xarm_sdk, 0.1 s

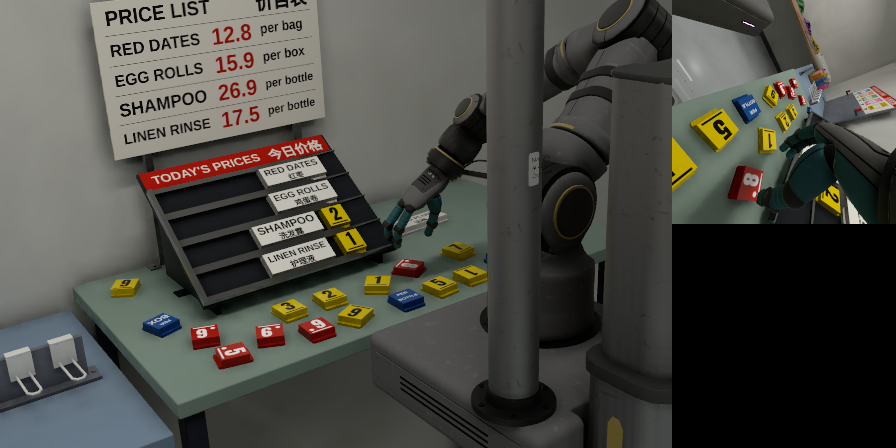R 409 -63 73, 30 0 -95, -1 100 0, 53, tips 12 6 104, 18 72 105, 3 72 105. Base. Camera -640 706 574, 81 -48 -34, -53 -84 -7
arm.set_servo_cartesian([409.5, -63.3, 73.3, -179.9, 17.5, -179.6])
arm.set_gripper_position(564)
arm.move_thumb(12.4, 6.4, 104.3)
arm.move_index(17.8, 72.4, 105.2)
arm.move_middle(3.1, 72.5, 105.1)
base.move(0.0, 0.0, 0.0)

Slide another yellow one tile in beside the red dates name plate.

arm.set_servo_cartesian([357.1, -109.9, 55.5, -180.2, 4.4, -179.6])
arm.set_gripper_position(574)
arm.move_thumb(12.5, 6.1, 104.2)
arm.move_index(17.7, 72.7, 105.2)
arm.move_middle(3.1, 72.7, 105.1)
